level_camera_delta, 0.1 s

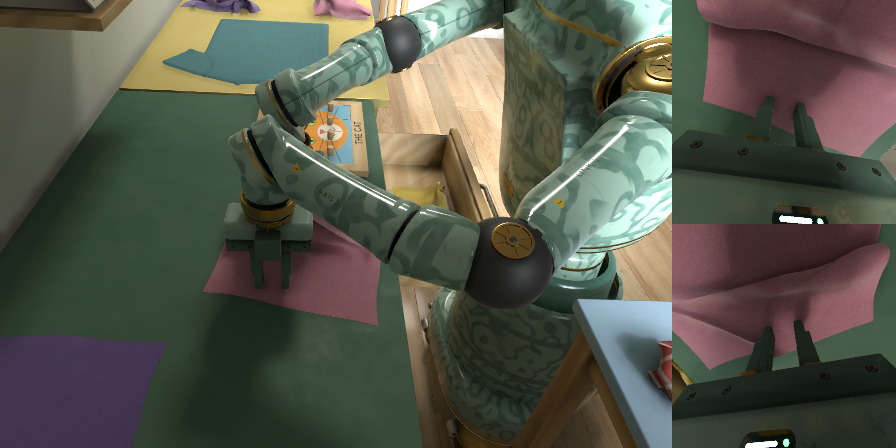R -51 534 635, 0 100 0, -100 0 -2, 26. L -64 534 500, 0 100 -1, 100 0 3, 26. Base. Camera 1307, 3 65 76, 100 -5 0

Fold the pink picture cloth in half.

R500502500 L500503500500500500501 B500500500
